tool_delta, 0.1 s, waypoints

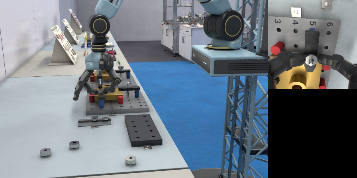R -142 357 1231, 0 100 0, -99 0 -13, 21, tips 0 -25 156, 30 100 174, 0 20 160, -30 100 174. Base. Camera 427, 0 27 96, 100 1 0

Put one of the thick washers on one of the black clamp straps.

R500500500500501500512t500493500i500507496m500507500r500508496 B500500500
